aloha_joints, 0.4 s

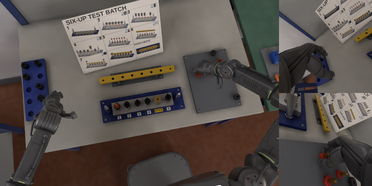R joints 87 64 -115 90 109 -28 -31, 536 -307 12, 0 0 -100, 74 68 0, 17, tips 13 23 104, 20 53 105, 5 53 105, -8 33 55, -18 33 50. L joints 103 72 -102 109 69 -60 43, 542 330 184, 0 0 -100, -100 0 0, 52, tips 12 -7 104, 20 -72 105, 5 -72 105, -8 -34 55, -18 -33 50. Torso joints 749. Base. Camera 246 88 1170, 24 -7 -97, -30 -95 0
[1.799, 1.252, -1.784, 1.898, 1.211, -1.046, 0.756, 0.65, 0.012, -0.007, 0.104, 0.020, -0.072, 0.105, 0.005, -0.072, 0.105, -0.008, -0.034, 0.055, -0.018, -0.033, 0.050, 1.525, 1.118, -2.006, 1.578, 1.902, -0.489, -0.537, 0.21, 0.013, 0.023, 0.104, 0.020, 0.053, 0.105, 0.005, 0.053, 0.105, -0.008, 0.033, 0.055, -0.018, 0.033, 0.050, 0.749, 0.000, 0.000, 0.000]

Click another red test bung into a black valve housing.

[1.799, 1.251, -1.784, 1.897, 1.212, -1.046, 0.756, 0.65, 0.013, -0.007, 0.104, 0.020, -0.072, 0.105, 0.005, -0.072, 0.105, -0.008, -0.034, 0.055, -0.017, -0.033, 0.050, 1.531, 1.116, -2.011, 1.579, 1.889, -0.494, -0.524, 0.00, 0.016, 0.051, 0.092, 0.018, 0.039, 0.100, 0.004, 0.040, 0.099, -0.008, 0.033, 0.052, -0.017, 0.034, 0.046, 0.749, 0.000, 0.000, 0.000]
